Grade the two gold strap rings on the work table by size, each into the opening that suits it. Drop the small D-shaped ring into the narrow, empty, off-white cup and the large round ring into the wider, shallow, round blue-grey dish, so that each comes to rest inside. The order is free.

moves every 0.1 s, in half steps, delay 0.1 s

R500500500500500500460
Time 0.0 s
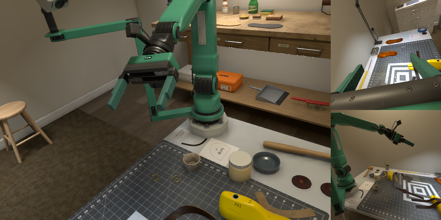C531 R480561361465537414410512542110

R497510506502502499460
R494526517505502497460
R487552535513506495460
R482576549518508492460
R477598566524510489460
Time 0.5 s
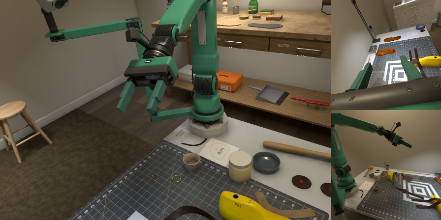C531 R479566365464541416411512544057

R477614577527512487465
R476624584531514485500
R478632588530514483500
R479634590531516482500
R482634590531516482500
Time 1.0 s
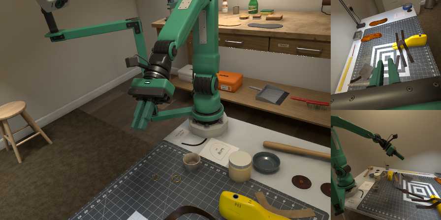C531 R475590380462559429416511554011

R485634591531516482500
R489634591530516481500
R494634591529516482500
R495634590529516482500
R499634588528514480500
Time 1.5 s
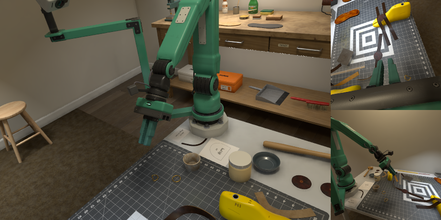C531 R472617398464577447424509564011

R502634586529514479500
R505628582528514480500
R505618575524512482500
R507600561519510485500
R505578545514508488500
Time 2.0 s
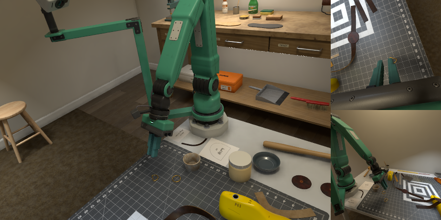C531 R473643414471589465431507572011

R504552528
R502528515
hold
hold
hold
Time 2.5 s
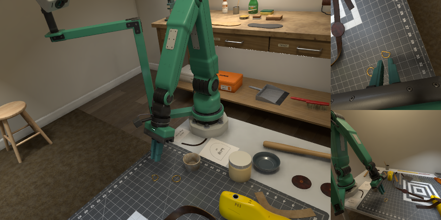C531 R474651418474592470434506575011

R499504498
R496518489498498501500
R493536476495496503500
R492556465494494506500
R491570459492494507500
R493568463494494506500
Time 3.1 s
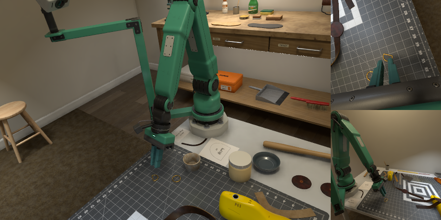C531 R473657415473591468432506573011

R495560471495496503500
R496544481497498502500
R499530489
R499516494
R501508497
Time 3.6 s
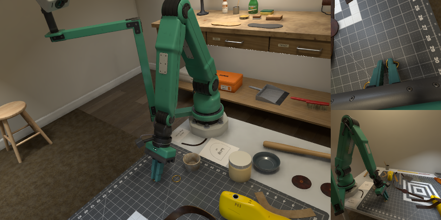C531 R472667410472589465431507572011

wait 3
R502504499500500500488
hold
hold
R502504499
hold
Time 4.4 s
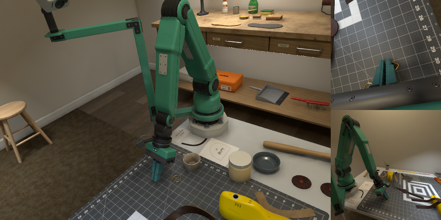C531 R471667410472589464430507572003

hold
R503488498
R507472501502498499500
R522448502505494497500
R540434505511490491500
R566434511518484487500
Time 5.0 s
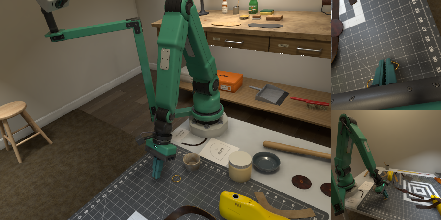C531 R473663410473590465429506570003

R585442516523480485500
R597456521527478483500
R600468526530476481500
R600480531531476482500
R598490535531476482500
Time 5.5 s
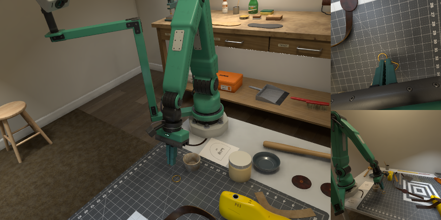C531 R490653414487597478421504561003

R588500538531476485500
R576506537527478487500
R559514531522484490500
R542520522517488493500
R524516514
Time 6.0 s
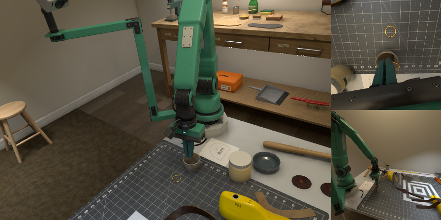C531 R505653421498600495413501549003

R511510508
hold
hold
hold
R503512501
R503524501
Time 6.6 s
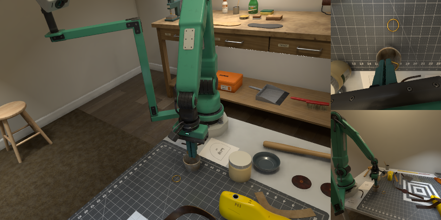C531 R507655422499600498412500547003

R503534501
R500536500
R500534500
R500526500
R500518500
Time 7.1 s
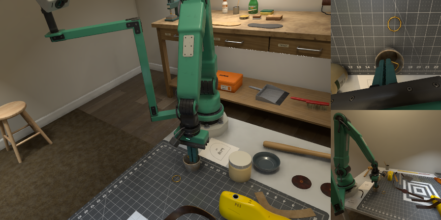C531 R508661422499600499412500547003

hold
hold
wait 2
R500500500500500500510
R500500500500500500509
hold
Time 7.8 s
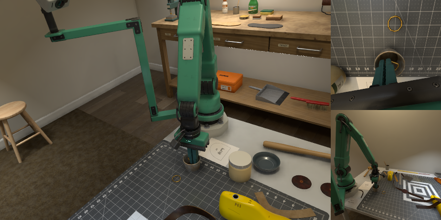C531 R508663422499600498412500547003

hold
hold
hold
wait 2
R500486500
R499470498
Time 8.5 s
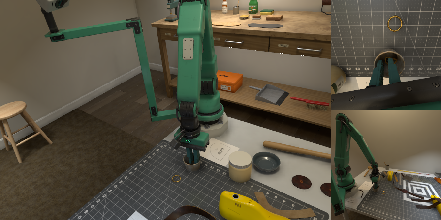C531 R508663422499600498412500547012

R490452494498504501500
R479442487494508501500
R461450476490518503500
R445464467487524505500
R436484465485526506500
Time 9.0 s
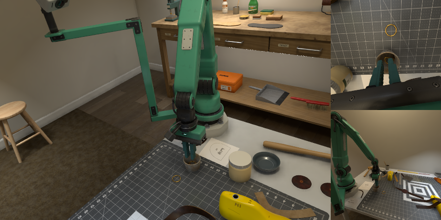C531 R504654420498600495415501552012

R436496467485526506500
R448508477487522505500
R459512484490516503500
R475510491
R486506496497504502500
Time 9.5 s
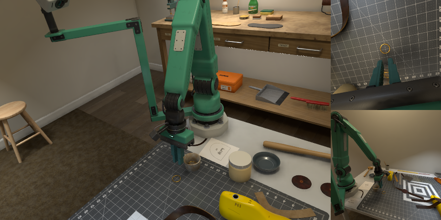C531 R493654414493599487424503564012

hold
hold
R498500501500500500500
hold
R498508497500500500530
R494524490
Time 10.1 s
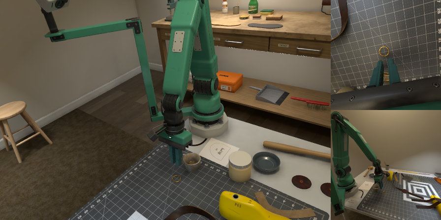C531 R492654414493599486424503565012

R492542482
R488556475
R488560475
R488556479
R492546486
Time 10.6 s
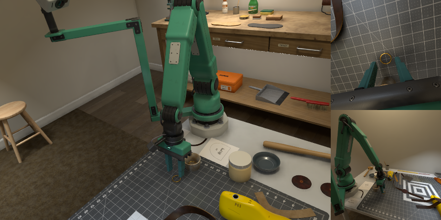C531 R490663410493599486424503565042

R495532491
R497518495
hold
R499504498
hold
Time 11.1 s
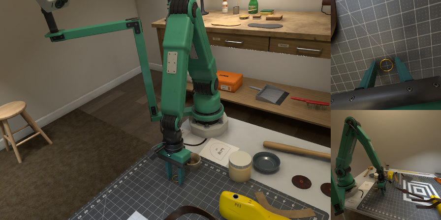C531 R489668409493599486424503565042

hold
R500502500500500500460
R500502500500500500460
R500502500500500500460
hold
R500502500500500500490
R500502500500500500490
R500502500500500500490
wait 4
R503484498
R510464497500496500500
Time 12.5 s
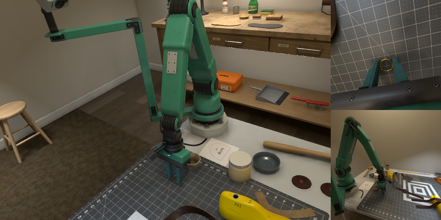C531 R489668409493599486424503565030

R526438490500490500500
R547422481498480501500
R576416471497470502500
R599416467497462502500
R619422467497456502500
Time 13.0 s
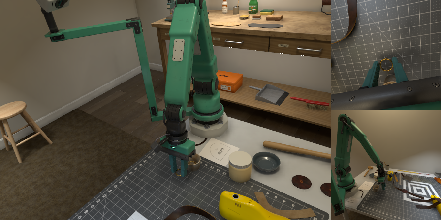C531 R495657406493599485419503558030

R630430470497452502500
R639442477496450500500
R641450485494450501500
R644460495494450501500
R644468504494448501500
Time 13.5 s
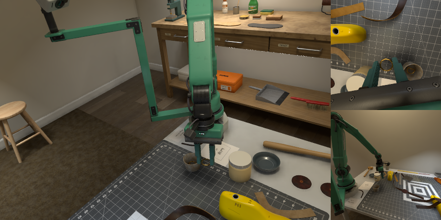C531 R519643401498598480404504529030

R644478515496448500500
R642486524496448500500
R640498533495448498500
R637510540495450498500
R631530550495450498500
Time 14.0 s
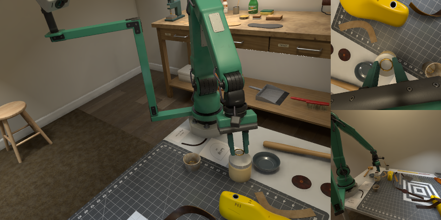C531 R546639403505597477400504494030

R623550555495452498500
R602574551496460497500
R576586542497470499500
R548582528499482498500
R526568518499490498500
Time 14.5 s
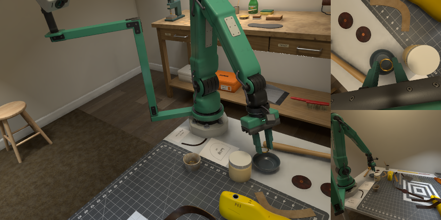C531 R568649412513596476407504464030

R512544509
hold
hold
hold
hold
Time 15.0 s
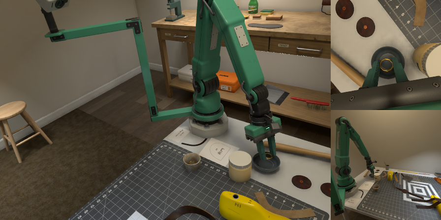C531 R571657414514596476408504460030

hold
R500510500
R500522500
R500532500
R500534500
R500532500
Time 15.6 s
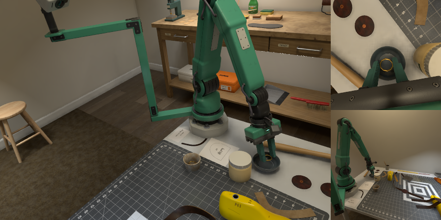C531 R571660414514596476408504460030

R500526500
hold
hold
hold
hold
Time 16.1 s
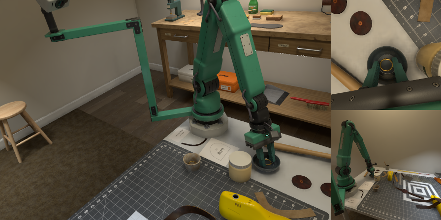C531 R571665414514596477408504460030

R500500500500500500510
R500500500500500500507
hold
hold
hold
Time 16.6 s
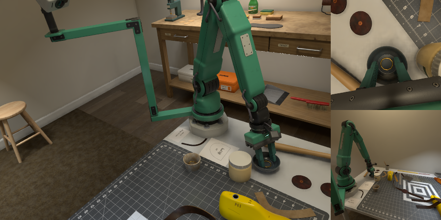C531 R571665414514596477408504460037

hold
R499482498
R500462500
R498432501
R497410506
R495398507
R492398511
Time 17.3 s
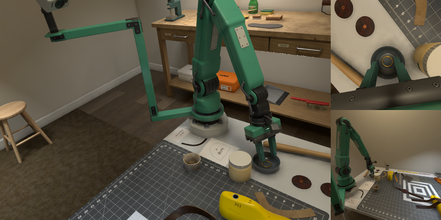C531 R571656414514596476408504460037

R494412510
R496432509
R497458506
R497478504
R498492501
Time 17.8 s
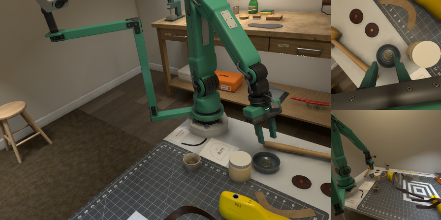C531 R570640416514596476408504460037

hold
hold
hold
hold
hold
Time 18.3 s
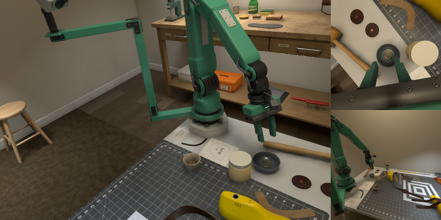C531 R570639416514596476408504460037

hold
hold
hold
hold
hold
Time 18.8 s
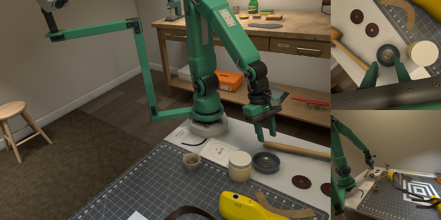C531 R570639416514596476408504460037

done
